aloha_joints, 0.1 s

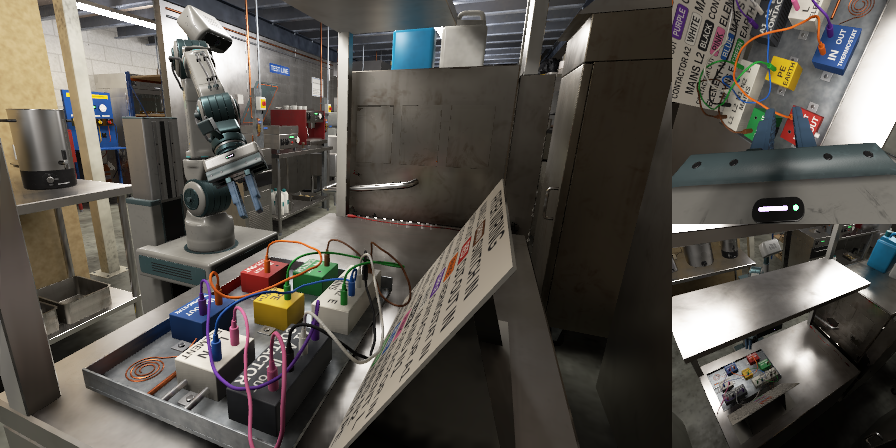R joints 7 -3 -32 122 11 25 18, 440 -287 190, 52 -29 -80, -81 -47 -36, 21. Torso joints 438. Base. Camera 865 -839 356, -39 88 -28, 91 41 1
[0.129, -0.050, -0.553, 2.131, 0.197, 0.428, 0.307, 0.19, 0.438, 0.000, 0.000, 0.000]

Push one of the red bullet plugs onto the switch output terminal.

[0.109, -0.083, -0.443, 2.153, 0.122, 0.426, 0.626, 0.36, 0.438, 0.000, 0.000, 0.000]
